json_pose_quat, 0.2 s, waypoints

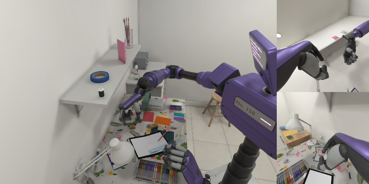R 771 -386 250, 7 57 -81, 100 -3 7, 9, tips 29 57 195, 31 108 198, 10 76 130, -17 70 116, -37 68 104. L 690 -53 291, 67 -74 -12, 4 20 -98, 12, tips 29 -55 196, 30 -110 198, 11 -76 130, -17 -71 116, -38 -69 104. Camera 1043 527 1149, -28 -79 -54, -94 34 -1
{"right": {"position": [0.771, -0.386, 0.250], "rotation": [0.188, -0.678, -0.670, -0.239], "gripper": 0.009, "thumb": [0.029, 0.057, 0.195], "index": [0.031, 0.108, 0.198], "middle": [0.010, 0.076, 0.130], "ring": [-0.017, 0.070, 0.116], "little": [-0.037, 0.068, 0.104]}, "left": {"position": [0.690, -0.053, 0.291], "rotation": [0.288, -0.211, 0.719, -0.597], "gripper": 0.012, "thumb": [0.029, -0.055, 0.196], "index": [0.030, -0.110, 0.198], "middle": [0.011, -0.076, 0.130], "ring": [-0.017, -0.071, 0.116], "little": [-0.038, -0.069, 0.104]}}

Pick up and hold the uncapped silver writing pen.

{"right": {"position": [0.777, -0.399, 0.217], "rotation": [0.144, -0.722, -0.650, -0.188], "index": [0.031, 0.107, 0.198], "middle": [0.011, 0.077, 0.130], "ring": [-0.017, 0.071, 0.116]}, "left": {"rotation": [0.288, -0.211, 0.718, -0.597], "index": [0.031, -0.110, 0.198], "little": [-0.037, -0.069, 0.105]}}
